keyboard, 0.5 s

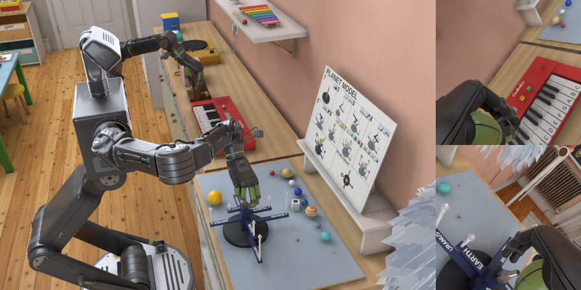R 45 876 1036, -5 100 -4, 45 -1 -89, 43, tips 15 17 124, 23 76 125, 6 76 125, -10 41 66, -22 40 59. L -140 787 1690, 0 100 0, -98 0 20, 0, tips 15 -43 124, 24 -51 125, 5 -51 125, -10 -41 61, -22 -40 55. Base. Camera 1802, -3 54 84, 100 5 0

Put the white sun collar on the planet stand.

R> d11 r15 w6 q12 ring 0 -1 0 little 1 -1 1
